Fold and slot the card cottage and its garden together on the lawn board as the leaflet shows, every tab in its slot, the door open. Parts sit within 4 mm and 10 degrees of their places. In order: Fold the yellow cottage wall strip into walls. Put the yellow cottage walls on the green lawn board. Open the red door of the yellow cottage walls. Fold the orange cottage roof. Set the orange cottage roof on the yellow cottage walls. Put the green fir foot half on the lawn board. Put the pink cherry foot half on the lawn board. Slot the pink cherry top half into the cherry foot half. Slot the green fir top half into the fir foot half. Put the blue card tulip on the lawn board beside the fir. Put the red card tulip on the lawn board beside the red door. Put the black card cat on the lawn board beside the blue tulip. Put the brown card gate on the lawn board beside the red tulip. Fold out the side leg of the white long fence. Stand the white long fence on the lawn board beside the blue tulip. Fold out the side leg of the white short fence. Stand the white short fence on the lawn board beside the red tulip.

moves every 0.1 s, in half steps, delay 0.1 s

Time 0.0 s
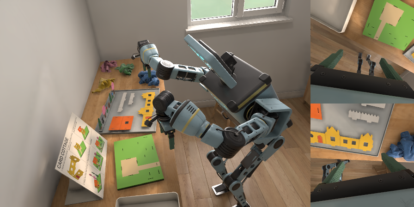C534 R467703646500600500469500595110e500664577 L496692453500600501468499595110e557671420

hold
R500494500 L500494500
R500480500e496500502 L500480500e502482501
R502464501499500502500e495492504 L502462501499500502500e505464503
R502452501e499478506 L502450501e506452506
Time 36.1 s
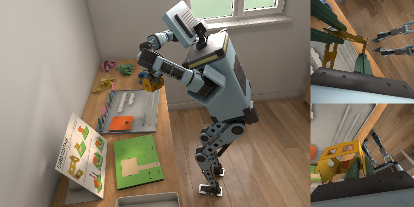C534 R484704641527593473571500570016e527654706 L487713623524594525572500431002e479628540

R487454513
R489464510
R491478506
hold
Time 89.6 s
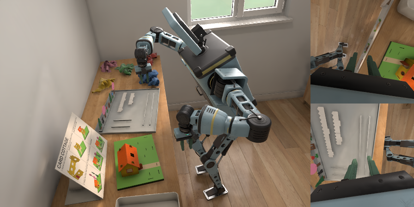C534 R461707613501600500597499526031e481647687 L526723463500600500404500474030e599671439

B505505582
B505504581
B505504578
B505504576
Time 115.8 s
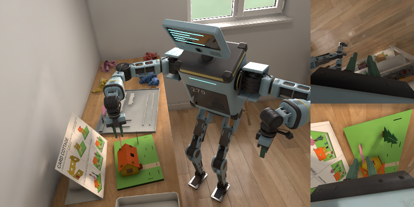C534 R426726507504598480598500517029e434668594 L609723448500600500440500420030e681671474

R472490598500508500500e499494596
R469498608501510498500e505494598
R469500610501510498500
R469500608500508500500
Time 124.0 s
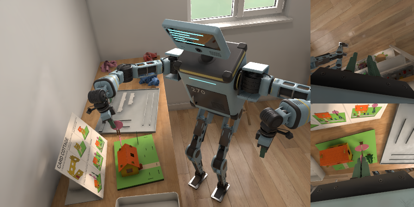C534 R423709505521598504482500598001e439662574 L609723448500600500440500420030e681671474

hold
hold
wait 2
R498508499
R498516499501500498500
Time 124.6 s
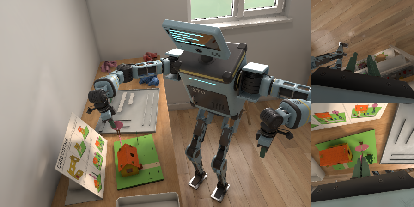C534 R423709505520598504482500598001e439662575 L609723448500600500440500420030e681671474

R498524499
R498528499
R500530500
R502532501
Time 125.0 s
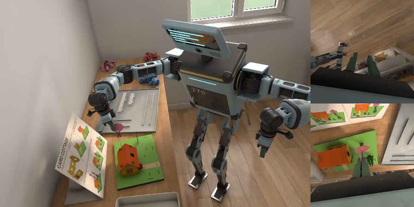C534 R422714505521598504482500598001e439665574 L609723448500600500440500420030e681671474

R500532500
R500530500
R500530500
R500530500
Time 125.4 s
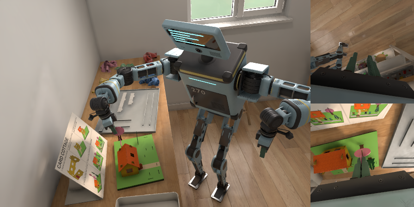C534 R422720505521598504482500598001e439667575 L609723448500600500440500420030e681671474

R500530500
R500532500
R500532500
R500530500
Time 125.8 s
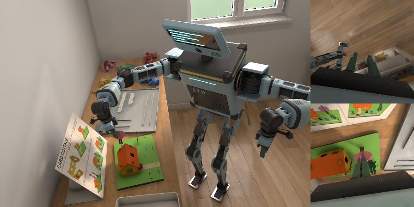C534 R422727505521598504482500598001e439671575 L609723448500600500440500420030e681671474

R500530500
R500530500
R500530500
R500528500
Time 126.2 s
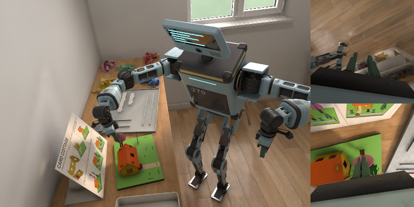C534 R422734505521598504482500598001e439674574 L609723448500600500440500420030e681671474

R500522500
R500516500
hold
R500504500
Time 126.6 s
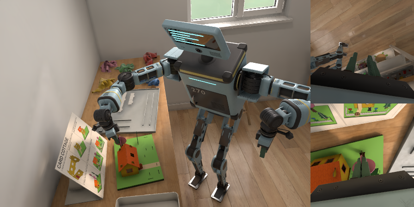C534 R422739505521598504482500598001e439676574 L609723448500600500440500420030e681671474

hold
hold
R500504500500500500514
R500504500500500500513
hold
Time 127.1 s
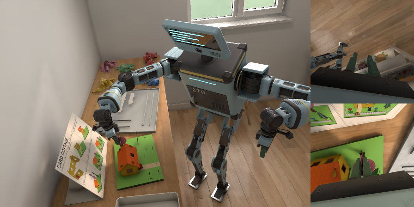C534 R422739505521598504482499598014e439677574 L609723448500600500440500420030e681671474

hold
R500482500
R500452500
R499426509500504500516
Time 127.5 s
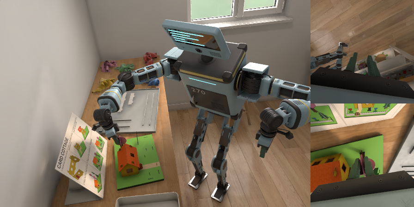C534 R422734505521598504482500598014e439674574 L609723448500600500440500420030e681671474

R499416525502510501500
R492430554503520502500e483460562
R488454587504532505500
R485474611506542506500
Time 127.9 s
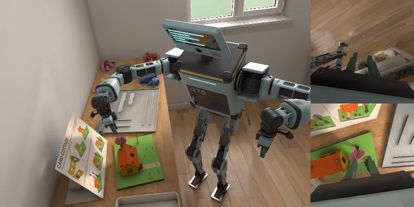C534 R421720514519598503494498600030e436668582 L609723448500600500440500420030e681671474

R484480617506544506500
R484482617506544506500
R486484618507546504500
R485488620507546504500
